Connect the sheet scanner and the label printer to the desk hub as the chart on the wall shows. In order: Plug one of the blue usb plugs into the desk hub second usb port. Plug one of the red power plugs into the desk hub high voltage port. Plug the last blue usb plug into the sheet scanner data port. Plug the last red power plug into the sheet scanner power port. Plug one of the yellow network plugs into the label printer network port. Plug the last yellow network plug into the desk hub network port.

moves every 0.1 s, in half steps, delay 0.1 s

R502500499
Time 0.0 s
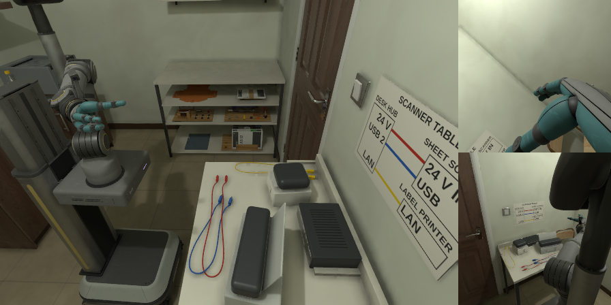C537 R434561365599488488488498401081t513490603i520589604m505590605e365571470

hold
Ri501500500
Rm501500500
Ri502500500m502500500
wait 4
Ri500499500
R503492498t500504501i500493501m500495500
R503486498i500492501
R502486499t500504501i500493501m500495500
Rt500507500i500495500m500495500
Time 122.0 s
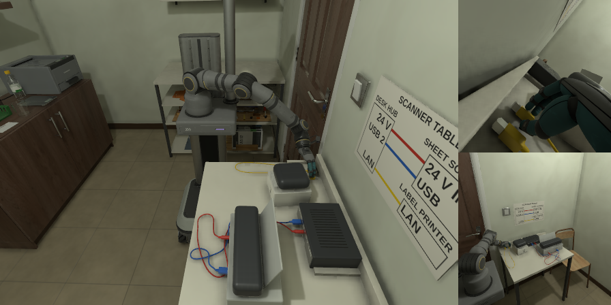C537 R584677441512592463492464407016t513526604i520554606m505555606e515597494

R498510487531500497500
R498510489541500497500i500498499
R497510491543500495500m500497499
R497504491531500497500t500499501m500499500
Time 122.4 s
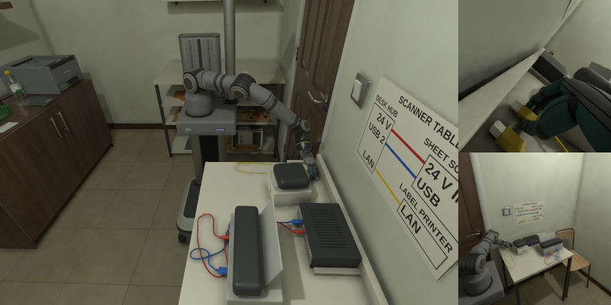C537 R584678440513597479491480402014t513527604i520554605m505554606e512596489

hold
Rt499498501
Ri500498500m500497499
Rt500498500i500496500m500494499
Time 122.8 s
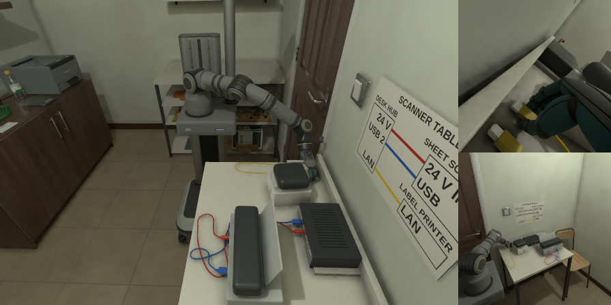C537 R584678439515598489491490401014t513526604i520553605m505553606e510596488

Rm500499500
Rt500504499i499500500m500499499
Rt501513497i499497499m500496498
Rt502519493i499493497m499492496
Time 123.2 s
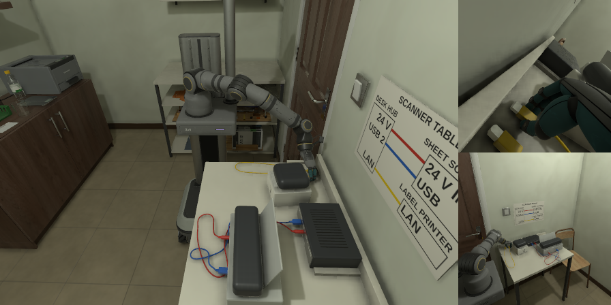C537 R584679439515598489491491401013t513526604i520552605m505552605e510596488

R496500499t502519493i499491497m499491496
R492492499t502518493i498490496m499490495
R488482500m500490496
R486468500
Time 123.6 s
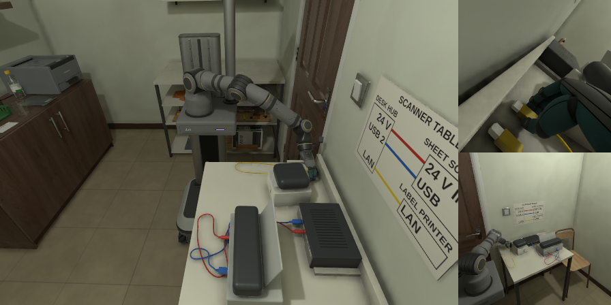C537 R583678440515598489491491401010t513529604i520552605m505551605e510595487

R486458500
R488454500
R490456500
R492470501
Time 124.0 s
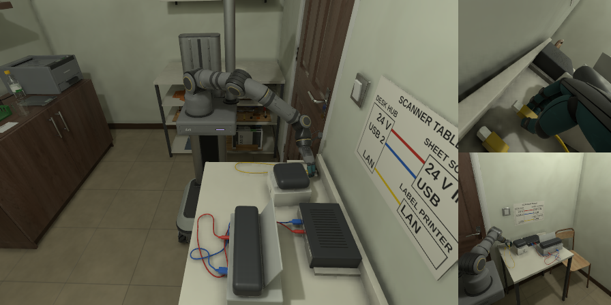C537 R581671440515598489491490401010t513529604i519551605m506551605e507588486

hold
hold
hold
R503484492498496498500
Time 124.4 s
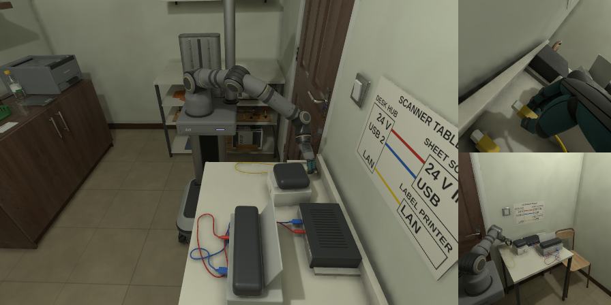C537 R581669440515598489491490401010t513529604i519551605m506551605e507587486

R507468485497494493500
R511446469496488489500
R513434458492484485500
R515422436489480482500
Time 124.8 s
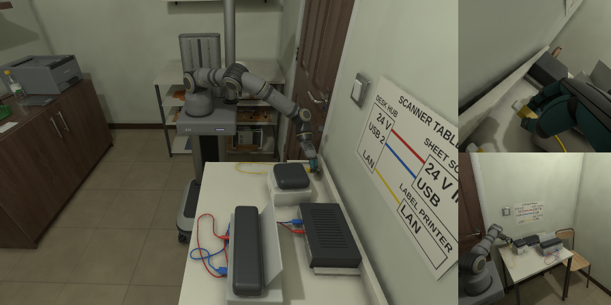C537 R583661435520597488496488401010t513529604i519551605m506551605e504583484

R510416418487480484500t501518494i499491497
R494418402488482486500
R479424395490486490500
R455440393493490495500
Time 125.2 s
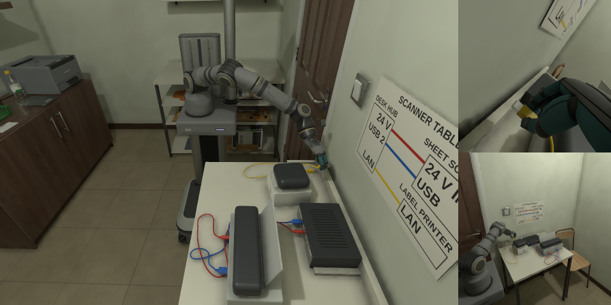C537 R583647420530594484506481402010t513529604i519551605m506551605e498579481

R439450396494494497500
R417466403496496499500
R403478413
R388492428500498498500
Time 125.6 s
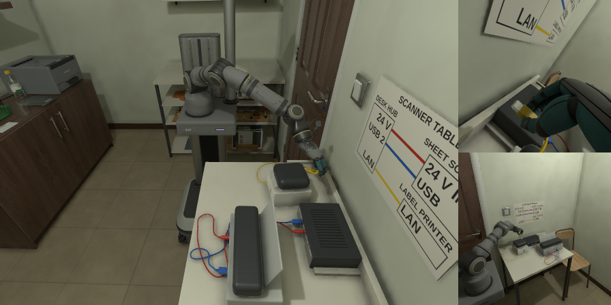C537 R571641402531593482509478403010t513529604i519551605m506551605e489576476

R380502443502500498500
R373514462506500499500
R370524478508500499500
R373534497513498498500
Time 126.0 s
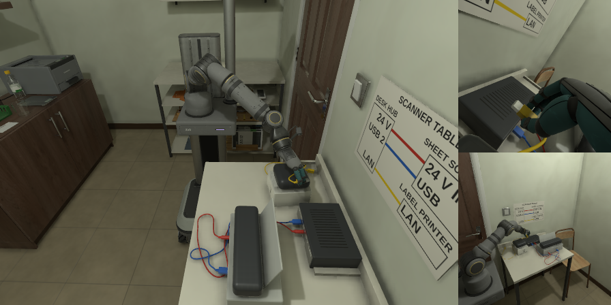C537 R549642394532593484509480402010t513529604i519551605m506551605e476570474

R378544514515500496500
R388558536517500495500e429480500
R402570552519500493500e426492495
R422580566521498493500t500518493i499491497e425510489
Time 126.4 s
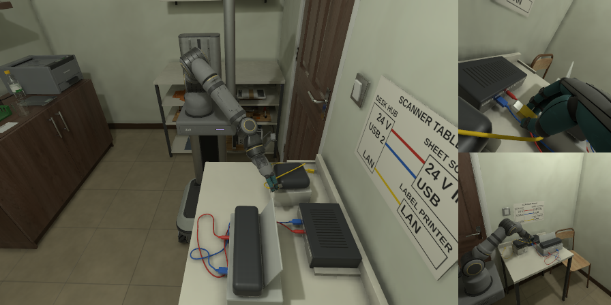C537 R530652399535593493509489401010t513529604i519551605m506551605e463566474

R439582571521496493500
R460578566519496495500t502520492i499490497m499490496
R474568556515498494500
R489556539511498496500
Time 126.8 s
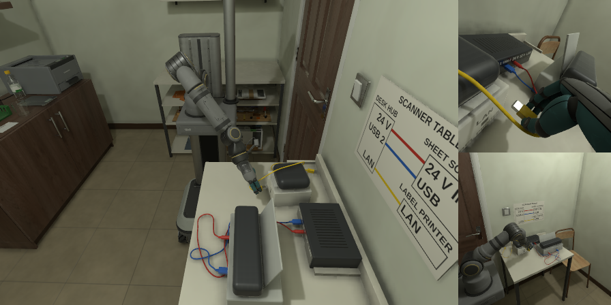C537 R522665411538592504510500401010t513529604i520552605m505551605e452571471

R496542524507500497500
R500524512
R499510506502500500500
hold
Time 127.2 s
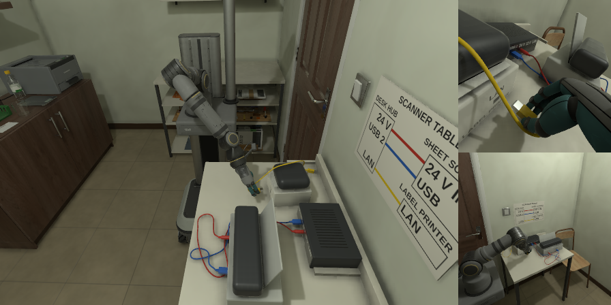C537 R521671415539592507510503401010t513529604i520552605m505551605e450575470

hold
hold
R498492498500496502500
R498488498499490504500
R499490496499482508500
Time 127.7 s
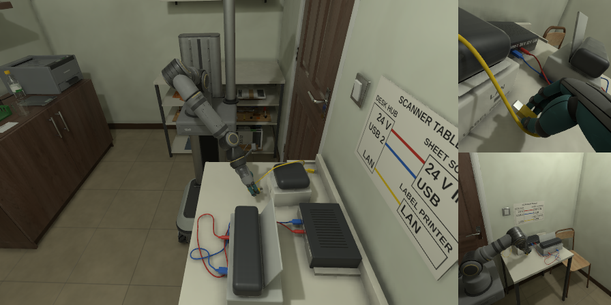C537 R521671414538592508512503401010t513529604i520552605m505551605e451574470

R499496496498476512500
R497504491498472514500
R497506491498474512500
R499514492499480508500
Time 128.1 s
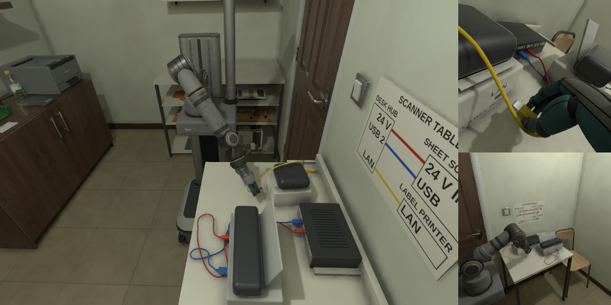C537 R521671414531594512526503403010t513529604i520552605m505551605e459570471

R503522496499486506500
R503520496
hold
hold
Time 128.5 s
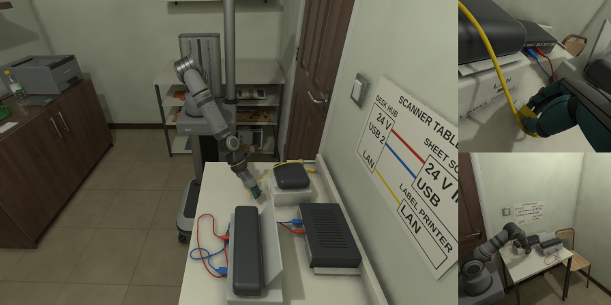C537 R521674413527595514533504406010t513529604i520552605m505551605e462572470

hold
hold
hold
hold
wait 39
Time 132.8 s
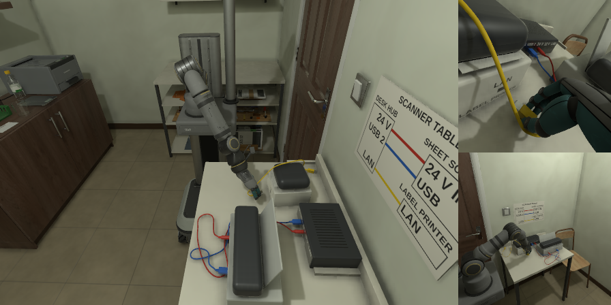C537 R521674413526596513533504406010t513529604i520552605m505551606e461572470

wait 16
R487492514504496501500
R475486528508494503500
R459476548513492506500
R452474565517490509500
R445472584523492510500
